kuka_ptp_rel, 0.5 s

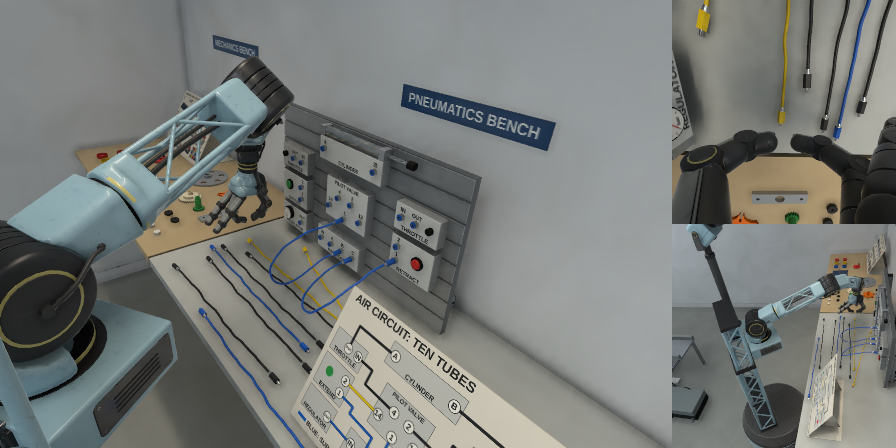R joints 13 70 44 69 -48 60 -111, 876 148 90, -3 2 -100, -83 55 3, 15, tips 0 -20 158, 30 125 157, 0 18 160, -30 125 157. Torso joints 602. Base. Camera -202 -471 769, 84 25 -49, 31 -95 5

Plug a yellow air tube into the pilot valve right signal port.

PTP_REL {A1 0.45, A2 1.87, A3 -1.40, A4 0.71, A5 -0.45, A6 -2.51, A7 0.69}
GRIP(15.2)
